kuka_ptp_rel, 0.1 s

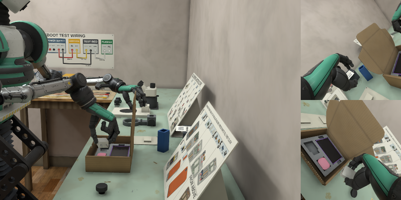R joints 60 60 -74 129 40 -70 52, 418 -140 910, -4 -9 -100, 95 32 -6, 28, tips 15 24 124, 23 67 125, 6 67 125, -10 42 56, -22 42 51. L joints 6 48 -10 109 89 -30 -43, 526 199 948, 47 -40 -79, -61 51 -61, 40, tips 15 -19 124, 24 -74 125, 6 -74 126, -10 -40 66, -22 -39 59. Torso joints 294. Base. Camera 578 -1172 1285, 0 98 -22, 100 0 2

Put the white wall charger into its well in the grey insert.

R: PTP_REL {A1 0.78, A2 -5.36, A3 -1.27, A4 -1.21, A5 -1.70, A6 -4.73, A7 3.58}
R: GRIP(13.5)
L: PTP_REL {A1 0.06, A2 0.03, A3 -0.01, A4 0.03, A5 -0.06, A6 -0.01, A7 0.11}
L: GRIP(40.7)
